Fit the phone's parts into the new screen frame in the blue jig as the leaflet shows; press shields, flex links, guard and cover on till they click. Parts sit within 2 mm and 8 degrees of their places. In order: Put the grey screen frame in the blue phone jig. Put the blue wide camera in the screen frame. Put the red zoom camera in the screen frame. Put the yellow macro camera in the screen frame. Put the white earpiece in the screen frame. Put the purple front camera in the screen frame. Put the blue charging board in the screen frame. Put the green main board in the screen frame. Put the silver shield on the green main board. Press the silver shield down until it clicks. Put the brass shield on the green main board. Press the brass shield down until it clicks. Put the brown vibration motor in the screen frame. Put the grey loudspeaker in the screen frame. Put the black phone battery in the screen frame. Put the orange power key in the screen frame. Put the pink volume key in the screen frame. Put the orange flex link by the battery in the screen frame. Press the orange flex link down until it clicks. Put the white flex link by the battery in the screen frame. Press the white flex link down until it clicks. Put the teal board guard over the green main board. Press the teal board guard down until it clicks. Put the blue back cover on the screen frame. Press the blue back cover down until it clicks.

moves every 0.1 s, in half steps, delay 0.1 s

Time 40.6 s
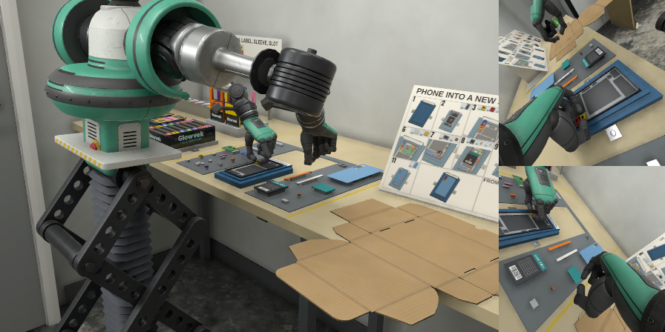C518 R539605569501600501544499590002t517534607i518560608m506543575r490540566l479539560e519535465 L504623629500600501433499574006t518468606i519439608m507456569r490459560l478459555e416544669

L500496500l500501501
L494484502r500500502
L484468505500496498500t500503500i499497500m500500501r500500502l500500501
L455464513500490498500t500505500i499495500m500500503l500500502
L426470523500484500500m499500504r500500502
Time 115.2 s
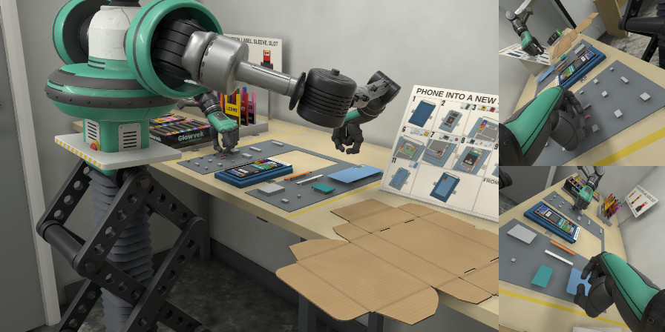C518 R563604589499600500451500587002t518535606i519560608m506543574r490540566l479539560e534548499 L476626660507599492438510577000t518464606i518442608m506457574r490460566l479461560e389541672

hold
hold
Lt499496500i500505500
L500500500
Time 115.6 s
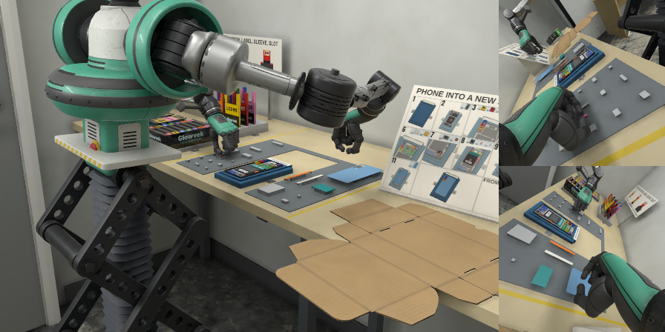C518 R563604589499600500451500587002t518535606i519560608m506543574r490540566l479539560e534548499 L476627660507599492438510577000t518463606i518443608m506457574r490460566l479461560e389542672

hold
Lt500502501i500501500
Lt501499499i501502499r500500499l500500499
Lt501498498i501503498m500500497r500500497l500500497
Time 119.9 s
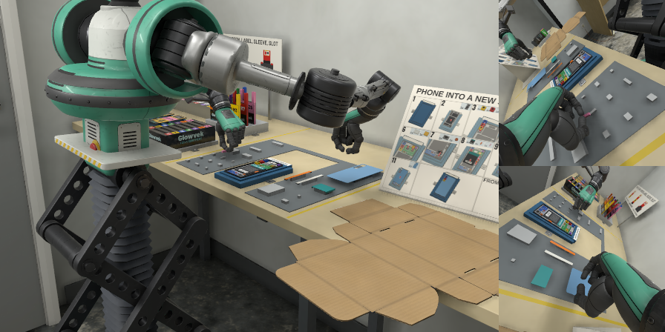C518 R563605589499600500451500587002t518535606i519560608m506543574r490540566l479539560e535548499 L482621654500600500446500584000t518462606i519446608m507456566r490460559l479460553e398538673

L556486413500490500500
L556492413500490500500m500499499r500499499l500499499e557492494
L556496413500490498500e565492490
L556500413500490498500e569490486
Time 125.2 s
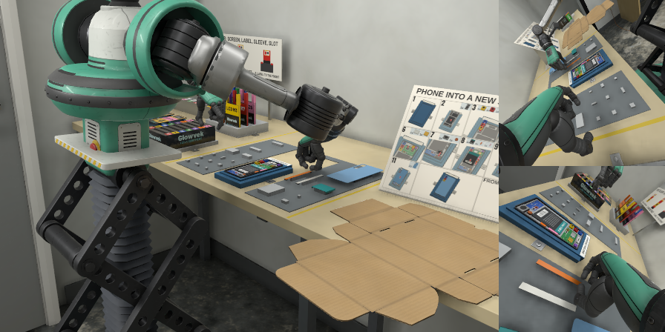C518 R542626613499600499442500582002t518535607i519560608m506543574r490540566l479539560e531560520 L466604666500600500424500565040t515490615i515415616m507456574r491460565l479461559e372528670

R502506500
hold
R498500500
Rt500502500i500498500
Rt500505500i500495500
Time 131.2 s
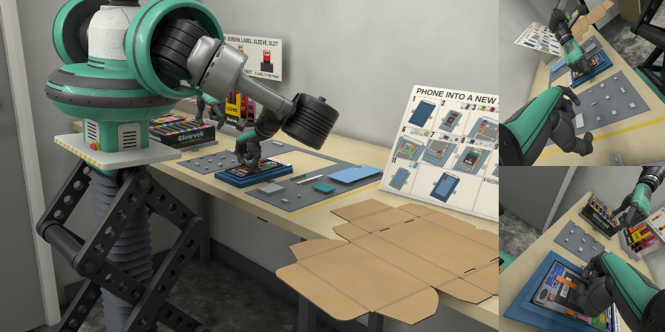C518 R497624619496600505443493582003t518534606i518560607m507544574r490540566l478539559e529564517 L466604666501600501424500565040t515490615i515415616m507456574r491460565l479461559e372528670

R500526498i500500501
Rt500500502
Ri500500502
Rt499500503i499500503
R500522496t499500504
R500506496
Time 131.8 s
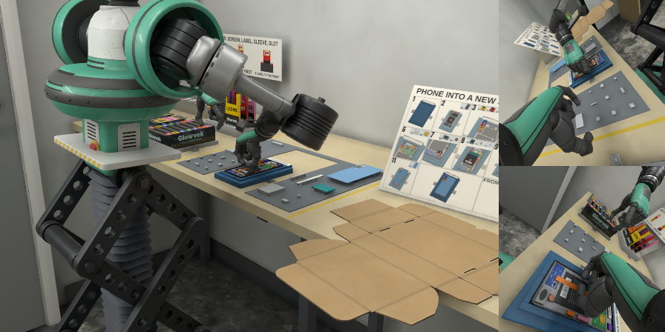C518 R496624619495600506443493582002t518534605i518559607m507544574r490540566l478539559e529564517 L465604665501600501424500565040t515490615i515415616m507456574r491460565l479461559e372528670

R506488494t499499504i499501503
R533470490
R565456486498500498500t500498501
R587462479t500500498i500500498e517466479
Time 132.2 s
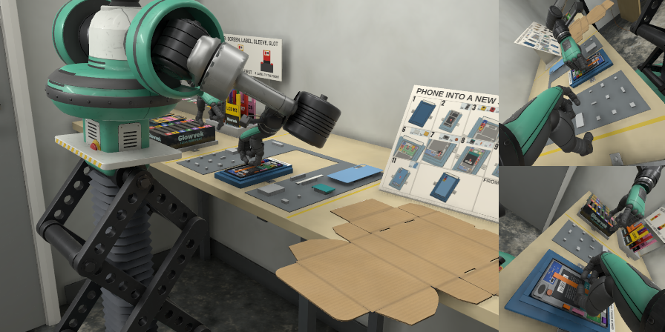C518 R501620618496600504443494582003t517534609i518560610m507544574r490540566l478539559e530563516 L466604666500600500424500565040t515490615i515415616m507456574r491460565l479461559e372529670

R598478476498500498500t501500498
R602492474496500498500
R602498476496500498500
R602506476496500498500
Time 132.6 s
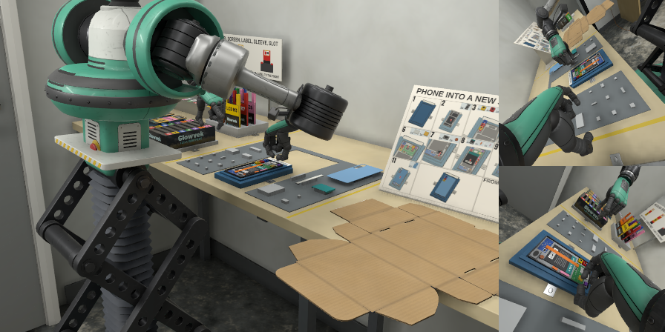C518 R520616613497600502442496582003t518534607i518560608m507544575r490540566l478539559e533558512 L466604666500600500424500565040t515490615i515415616m507456574r491460565l479461559e372528670

R602510476
R598518476498500498500
R592522478498500496500
R571526482
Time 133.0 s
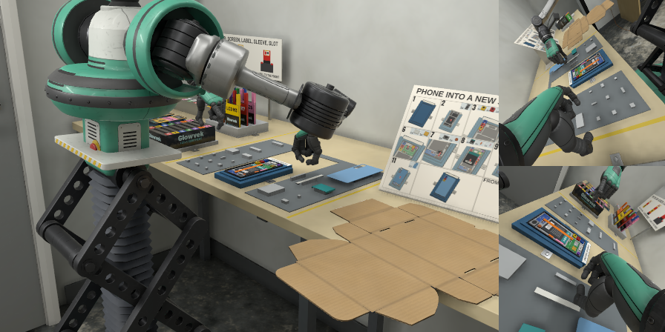C518 R541619608498600501442498582003t518534607i518560608m507544575r490540566l478539559e533557511 L466604666501600500424500565040t515490615i515415616m507456574r491460565l479461559e372528670

R549526489496500498500
R524516496
R508504499
hold
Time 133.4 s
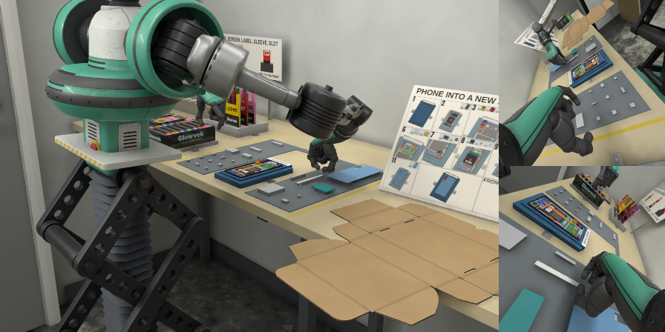C518 R549623606499600499442500582003t518534607i518560608m507544575r490540566l478539559e532558515 L466604666500600500424500565040t515490615i515415616m507456574r491460565l479461559e372528670

hold
R498512498
R498522498
R498522500
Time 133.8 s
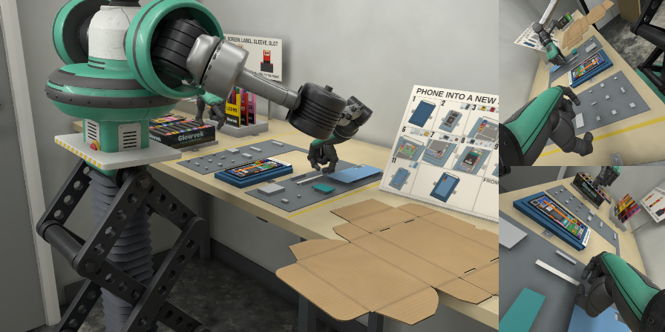C518 R549625605499600499442500582003t518534607i518560608m507544575r490540566l478539559e532558515 L466604666500600500424500565040t515490615i515415616m507456574r491460565l479461559e372528670

R498514500e500498502
hold
R500502500
R500500500
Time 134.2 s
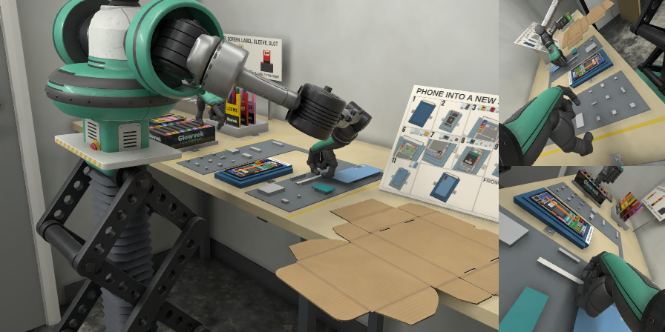C518 R549627605499600499442500582003t518534607i518560608m507544575r490540566l478539559e532558515 L466604666500600500424500565040t515490615i515415616m507456574r491460565l479461559e372528670

Rt500504499i501495500
hold
Ri501495500
Rt500502500i500495500
Rt500499499i500498499m500500499r500500499
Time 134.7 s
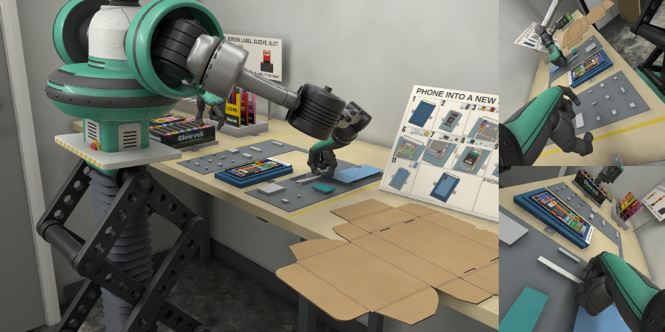C518 R549627605499600499442500582000t518536606i519557608m507544575r490540566l478539559e532558515 L466604666500600500424500565040t515490615i515415616m507456574r491460565l479461559e372528670

Rt500502498i500497497m500500497r500500497l501500498
hold
Rt501505498i501496498m500500497r500500497l501500497
Rm500500497r500500497
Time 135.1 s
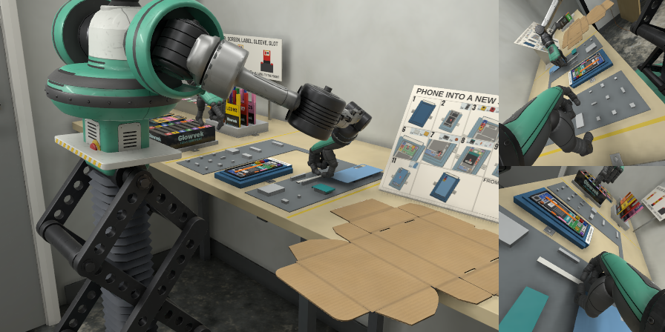C518 R549627605499600499442500582000t518535606i519555607m507544572r490540564l479539558e532558515 L466604666500600500424500565040t515490615i515415616m507456574r491460565l479461559e372528670

Rm500500497l500500498
Rm500500497r500500497l500500498
R498490500
R496474502t500504498m500500497r500501497l500501498
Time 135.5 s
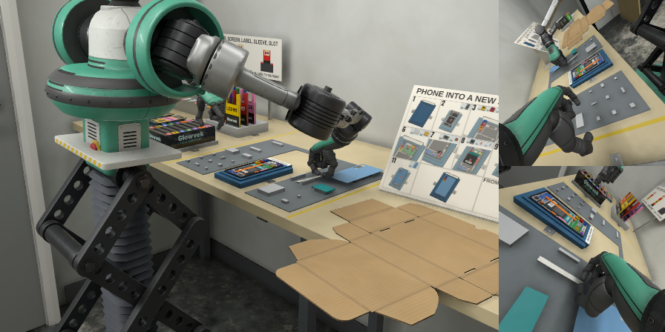C518 R549627605499600499442500582000t518536606i519555608m507544569r490540561l479540555e532558515 L466604666500600500424500565040t515490615i515415616m507456574r491460565l479461559e372528670

R479460509502500500500
R451454519506500500500
R426462527508498501500m500501498r500501499l500501499
R412474531506498500500
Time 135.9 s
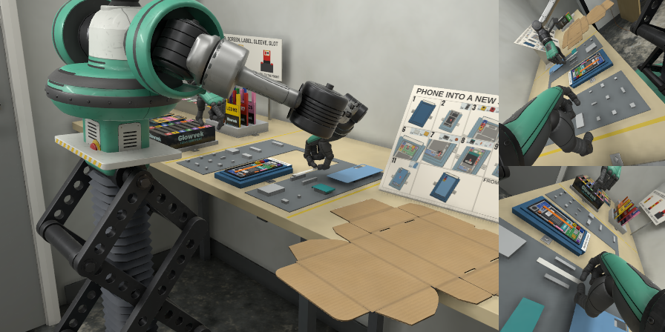C518 R545621607499600501442499582000t518536606i519555608m507544566r490541558l478540553e533557513 L466604666500600500424500565040t515490615i515415616m507456574r491460565l479461559e372528670

R408488532506498500500
R406496536508500501500e498506506
R408504534508498501500
R410510534508498501500
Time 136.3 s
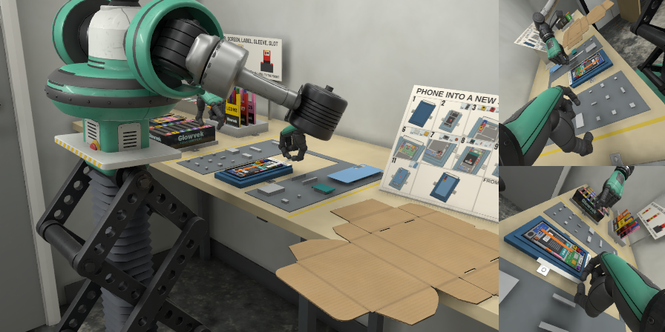C518 R526617614500600506441495581000t518536606i519555608m507545564r490542558l478541552e532558512 L466604666500600500424500565040t515490615i515415616m507456574r491460565l479461559e372528670

R422514529506498500500
R440516522504500500500
R465512512504500500500
R486506505
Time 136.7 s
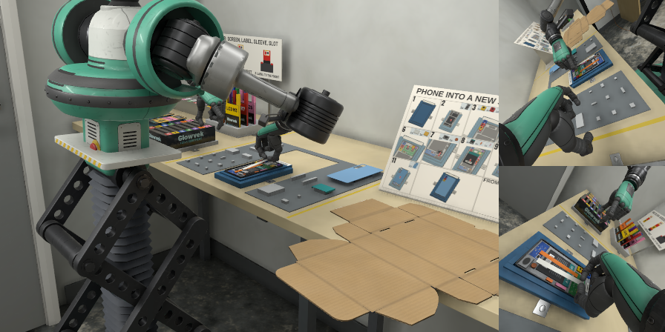C518 R511620620500600510441492580000t518536606i519555608m507545564r490542558l478541552e531561516 L466604666500600500424500565040t515490615i515415616m507456574r491460565l479461559e372528670

hold
hold
hold
R500508502498500502500
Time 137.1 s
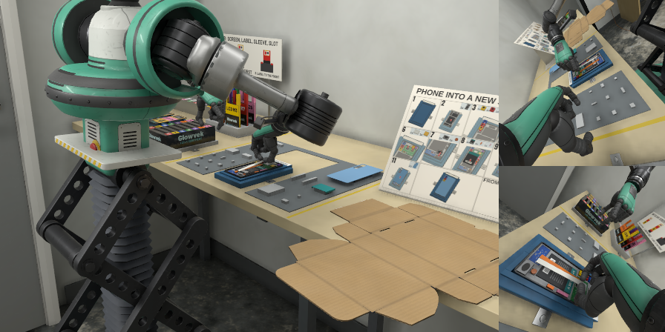C518 R509621621500599511441491580000t518536606i519555608m507545564r490542558l478541552e530562516 L466604666500600500424500565040t515490615i515415616m507456574r491460565l479461559e372528670

R500514502496500504500
R498516502
R500512502t500503498i500497498
Rt500501500i500499500
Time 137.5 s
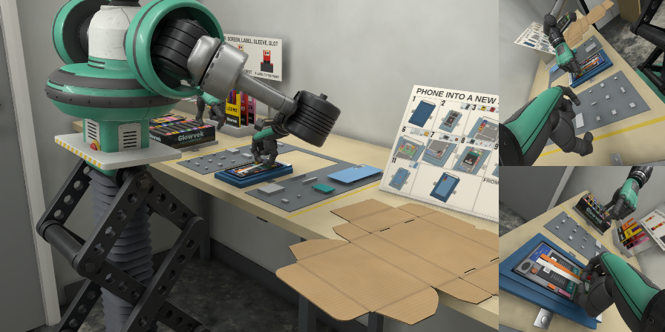C518 R509623621498600509441491580000t518536606i519555608m507545564r490542558l478541552e530563517 L466604666500600500424500565040t515490615i515415616m507456574r491460565l479461559e372528670

R500502500t500499500i500501500
Ri500502500
Rt500497500i500503500
Rt500498500i499504500m500499504r500499503l500500502
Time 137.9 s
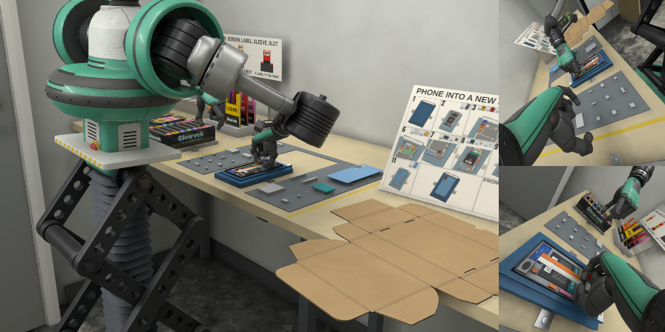C518 R509624622498600509441491580001t517535606i519557608m507545564r490542558l478541552e530563518 L466604666500600500424500565040t515490615i515415616m507456574r491460565l479461559e372528670

Rt500499500m500500506r500497503
Rm500500506r500498503l501497503
Rm500500505r500499503l501498503
Rm500499504l500500503
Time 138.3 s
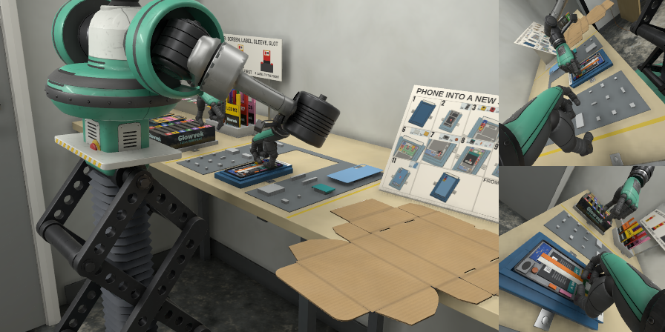C518 R509624622498600509441491580004t517534606i518560608m507544570r490539561l479540555e530563518 L466604666500600500424500565040t515490615i515415616m507456574r491460565l479461559e372528670

Rr500500502l500500503
Rr500500502
Rm499500501
R500498500r500500502l500500501
R496490498r500501501
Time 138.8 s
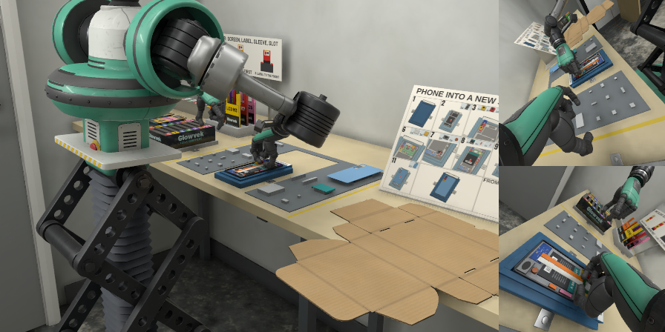C518 R509624622498600509441491580003t517533606i518560608m506543574r490539564l479539559e530563518 L466604666500600500424500565040t515490615i515415616m507456574r491460565l479461559e372528670

R488482493498500500500r500501501
R469484484496500502500r500501501
R453496477494500504500
R451506477494500504500
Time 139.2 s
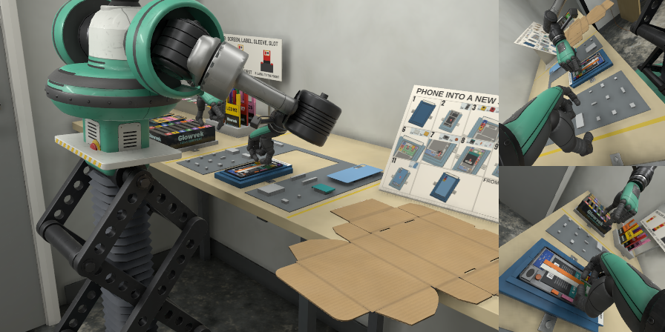C518 R503621619497600507441493580003t517533606i518560608m506543574r490540566l478539559e530562516 L466604666500600500424500565040t515490615i515415616m507456574r491460565l479461559e372528670

R463512484e500500496
R481512491498500502500
R494510496
R500510500
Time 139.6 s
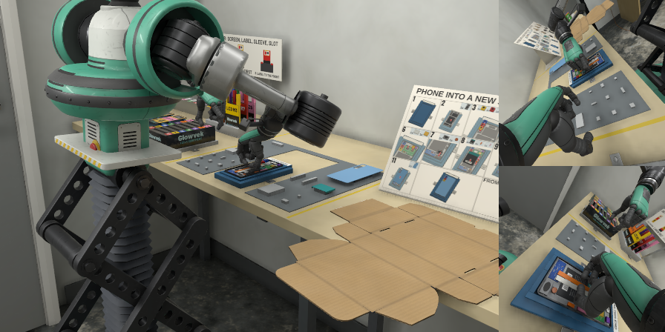C518 R498624616496600505441494581003t517533606i518560608m506543574r490540566l478539559e530562515 L466604666500600500424500565040t515490615i515415616m507456574r491460565l479461559e372528670

R500514500
R500520500t500500501
R500524500
R498524500t500500503
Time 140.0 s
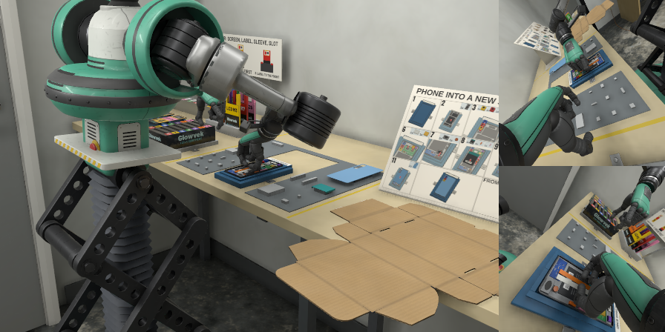C518 R499624616496600505441493581002t518534604i518560607m506543574r490540566l478539559e530563515 L466604665501600501424500565040t515490615i515415616m507456574r491460565l479461559e372528670

hold
hold
R500502500i500499501
R502482496498502500500t499495505i499504501
R515468489498516500500t499487505i498511500
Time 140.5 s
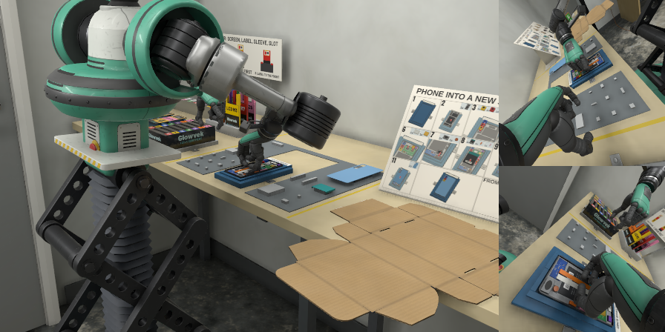C518 R499624616496600504441494581002t517535606i518560608m506543574r490540566l478539559e530563515 L466604666500600500424500565040t515490615i515415616m507456574r491460565l479461559e372529670

R529464480500530500500t499485502i498513500
R540472470500538502500t500490499
R544482465500540502500t500496498
R546488465498540500500t500500498
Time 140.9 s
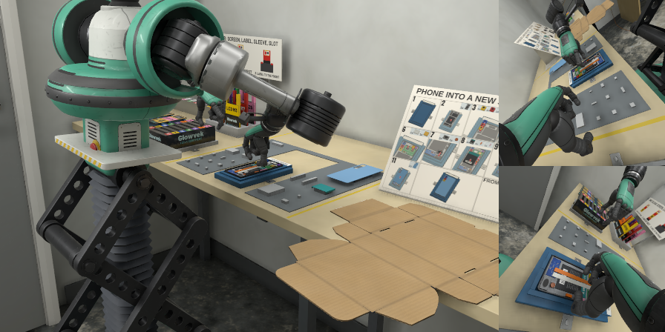C518 R505618612497600505459494591023t517520608i516573608m506543574r490540566l478539559e531559505 L466604666501600500424500565040t515490615i515415616m507456574r491460565l479461559e372528670

R544492467498540500500i500500499
R544494467498538500500
R546496467498538500500
R546498465498540500500
